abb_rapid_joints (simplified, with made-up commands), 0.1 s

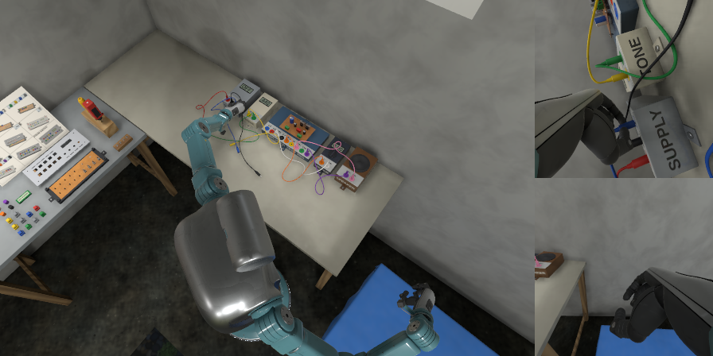R joints 38 48 0 96 72 -84 21, 520 -350 261, -1 50 -86, 100 2 0, 9, tips 17 30 107, 18 64 108, 6 43 74. L joints 46 82 -100 55 115 34 -61, 364 827 88, 24 87 -42, -97 21 -11, 0, tips 15 -37 106, 18 -57 108, 7 -45 62. Torso joints 376. Base. Camera 36 -300 1527, 17 41 -90, 89 -45 -3
T_ROB_R: MoveAbsJ [37.6,47.5,-0.4,95.7,71.7,-84.5,20.7], v10, fine, tool0;
T_ROB_R: g_MoveTo 9.1;
T_ROB_R: Set_thumb [17.4,29.6,106.6];
T_ROB_R: Set_index [17.8,64.4,107.6];
T_ROB_R: Set_middle [5.9,43.1,74.3];
T_ROB_L: MoveAbsJ [45.9,82.1,-99.9,55.3,115.0,33.5,-60.8], v10, fine, tool0;
T_ROB_L: g_MoveTo 0.0;
T_ROB_L: Set_thumb [14.8,-36.9,106.3];
T_ROB_L: Set_index [18.4,-56.6,108.3];
T_ROB_L: Set_middle [6.8,-45.1,62.4];
Set_torso [376.0];
Set_base [0.0,0.0,0.0];

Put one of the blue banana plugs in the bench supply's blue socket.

T_ROB_R: MoveAbsJ [37.9,47.4,-0.7,95.8,71.5,-84.6,21.0], v20, fine, tool0;
T_ROB_R: Set_thumb [17.3,29.8,106.6];
T_ROB_R: Set_index [17.7,64.0,107.5];
T_ROB_R: Set_middle [5.8,43.2,74.4];
T_ROB_L: MoveAbsJ [45.0,80.3,-100.4,53.3,114.3,33.6,-59.1], v150, fine, tool0;
T_ROB_L: Set_thumb [22.8,-62.8,87.8];
T_ROB_L: Set_index [25.5,-31.5,86.2];
T_ROB_L: Set_middle [6.8,-45.2,62.3];
Set_base [0.0,0.1,0.0];
